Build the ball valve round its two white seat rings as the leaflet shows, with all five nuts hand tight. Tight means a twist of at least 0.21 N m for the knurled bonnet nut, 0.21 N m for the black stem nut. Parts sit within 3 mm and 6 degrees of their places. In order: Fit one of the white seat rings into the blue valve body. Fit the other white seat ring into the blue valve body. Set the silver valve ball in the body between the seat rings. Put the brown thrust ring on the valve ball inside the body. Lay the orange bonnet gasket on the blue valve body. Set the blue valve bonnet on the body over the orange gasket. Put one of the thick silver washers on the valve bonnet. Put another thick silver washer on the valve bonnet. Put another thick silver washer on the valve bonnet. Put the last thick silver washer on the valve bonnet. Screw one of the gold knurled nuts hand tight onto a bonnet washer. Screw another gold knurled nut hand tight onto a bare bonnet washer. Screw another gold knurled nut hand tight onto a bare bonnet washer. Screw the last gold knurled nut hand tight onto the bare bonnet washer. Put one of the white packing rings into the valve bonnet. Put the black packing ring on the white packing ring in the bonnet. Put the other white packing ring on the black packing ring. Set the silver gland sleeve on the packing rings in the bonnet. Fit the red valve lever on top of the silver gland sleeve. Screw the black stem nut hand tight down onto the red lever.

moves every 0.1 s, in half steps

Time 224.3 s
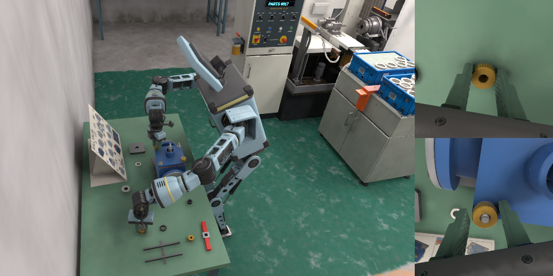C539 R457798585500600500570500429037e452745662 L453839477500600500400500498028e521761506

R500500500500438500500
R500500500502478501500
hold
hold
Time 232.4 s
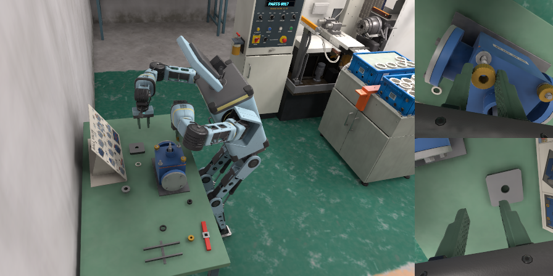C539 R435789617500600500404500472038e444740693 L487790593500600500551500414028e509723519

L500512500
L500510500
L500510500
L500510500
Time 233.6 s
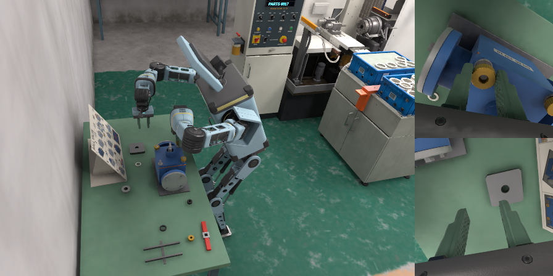C539 R435789617500600500404500472038e444740693 L488797593500600500552500414028e507727519

L500510500
L500508500
hold
hold
L500504500500530500504e500500500
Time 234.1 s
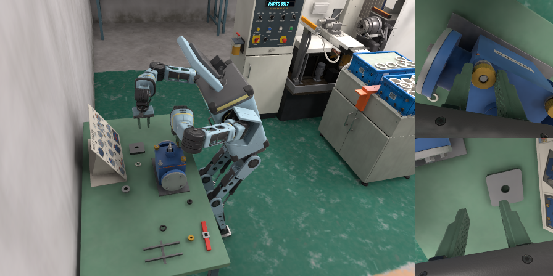C539 R435789617500600500404500472038e444740693 L488798593500600500551500414028e507728520

L500502500500564500500
L500502500500588500500
L499502502500602500500e496508499
L499502502500608500500
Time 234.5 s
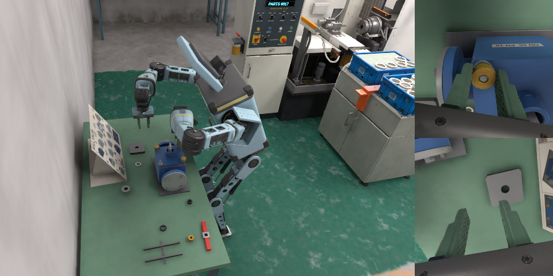C539 R435789617500600500404500472038e444740693 L488798593500600500493500400028e506729519

L499502502500608500500
L499502504499608502500e496508499
Re501494498 L499502504499610502500
L501502504500610500500
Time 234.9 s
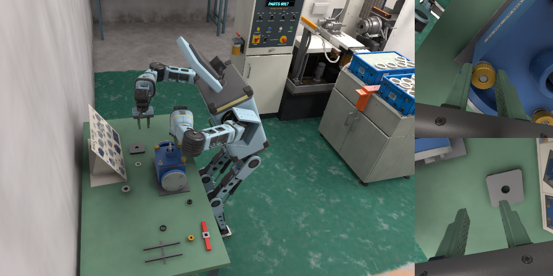C539 R435789617500600500404500472038e444740693 L488798593500600500422500437028e506731519

L501502504500610500500
L500502506500610500500
L502502507500610500500
L502502507500608500500e496510499
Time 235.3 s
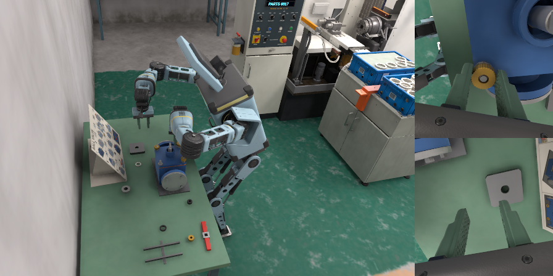C539 R435789616500600500404500472038e444739693 L487798593500600499401500515028e506734518

L505502506500608500500
L505502506500610500500e499510497
L505502506501610498500
L505502506501610498500e499510497
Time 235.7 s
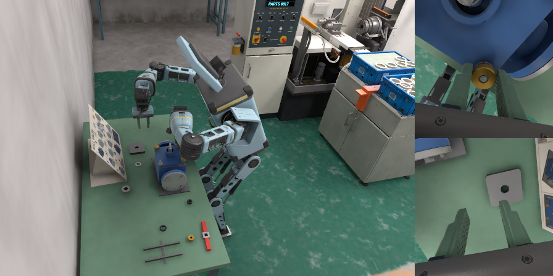C539 R435789617500600500404500472038e444739693 L487798593499600499435500576028e505736518

L507502504501610498500
L507502504501610498500e501506498
L508502502499610497500
L508502502499610497500
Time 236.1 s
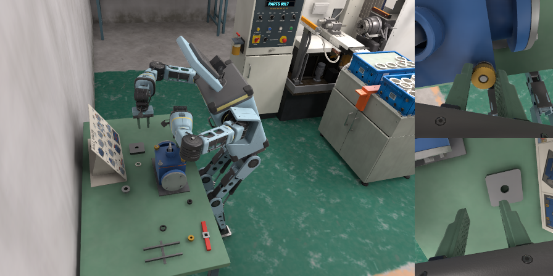C539 R435789617500600500404500472038e444739693 L487798593499600500522500597028e505738518

L506502502499610497500
L506502500499608497500e497508501
L506502500498598499510
L506502500500540500509
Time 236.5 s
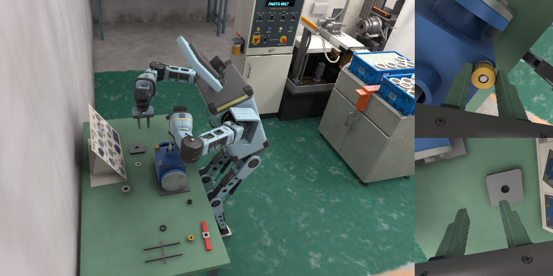C539 R435789617500600500404500472038e444739693 L487798594499600500585500552037e505740518

L502500501500474500500
L500500500501430498500e502488501
L498500499501408498500
L498500499500400500500
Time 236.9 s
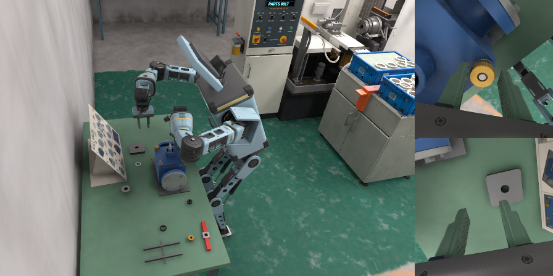C539 R435788617500600499404500472038e444738693 L488798593500600500556500583037e505739518

L502502501500398500500
L500498500500398500500e500490500
L500498500500398500500
L500500500500398500500e503486499
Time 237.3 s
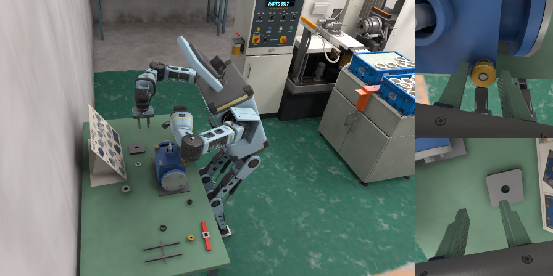C539 R435789617500600500404500472038e444739693 L488798593500600500491500600037e505737518

L500500500502398501500
L500500500502398501500
L500502500501398498500e500492500
L500500500501398498500
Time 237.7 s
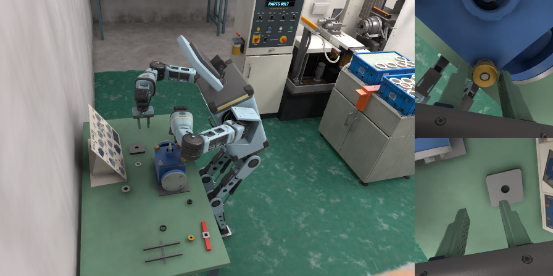C539 R435789617500600500404500472038e444739693 L488798593500600500418500557037e506735518

L500500500500398500500
L500498500500398500500e503486499
L500500500500398500500
L500500500500398500500
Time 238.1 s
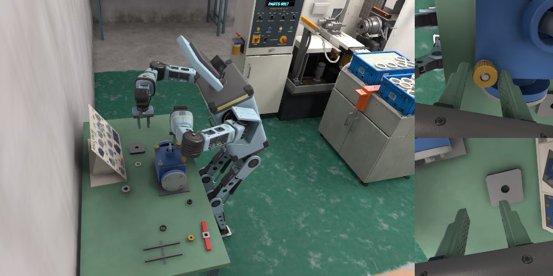C539 R435789617500600500404500472038e444739693 L488798593500600500402500482037e506733519

L500500500502398501500e501492503
L500500500503398499500
L500500500503398499500
L500498500500398500500e501486504
